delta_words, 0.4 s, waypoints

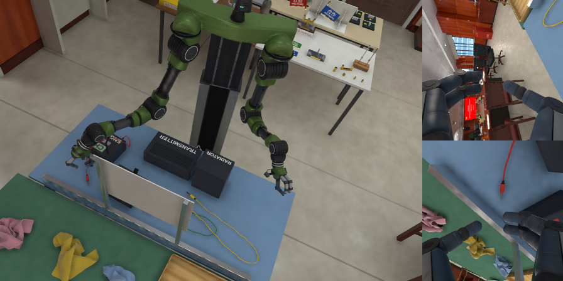R -438 1470 887, -8 98 -18, 88 16 45, 32, tips 0 -25 129, 12 24 130, -12 24 131. L 593 1343 752, 26 26 -93, -7 97 25, 32, tips 0 25 130, 12 -24 131, -12 -24 130. Base. Camera 1631, 13 78 61, 99 -16 0

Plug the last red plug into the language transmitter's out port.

R right 6 down 128 away 18 tipaway 9 cw 3 tipright 8t500500500i500500500m500500500 L right 0t500500500i500500500m500500500 B500500500
